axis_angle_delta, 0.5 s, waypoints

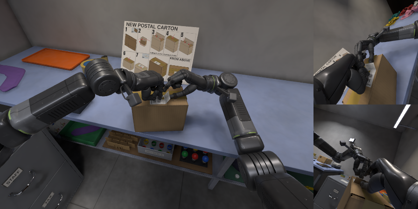R 551 -96 975, -14 87 -48, 10 49 86, 9, tips 15 29 125, 15 63 125, 6 44 74, -10 40 66, -21 39 60. L 549 -64 959, 21 -32 -92, -49 78 -38, 0, tips 21 -44 80, 17 -47 124, 6 -44 74, -10 -40 66, -22 -39 60. Base. Head -6 36. Camera 141 -9 1305, 73 -8 -68, -10 -99 1

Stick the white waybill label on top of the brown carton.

right position: 0.0 -0.6 0.2; gripper: 0.8; thumb: 0.0 0.2 0.0; index: 0.0 -0.1 0.0; middle: 0.0 0.0 0.0; ring: 0.0 0.0 0.0; little: 0.0 0.0 0.0
left position: 0.0 0.0 -0.2; rotation: 0.78 0.62 0.11 0.3; thumb: 0.0 0.0 0.0; index: 0.0 -0.1 0.0; middle: 0.0 0.0 0.0; ring: 0.0 0.0 0.1; little: 0.0 0.0 0.0
base: 0.0 0.0 0.0
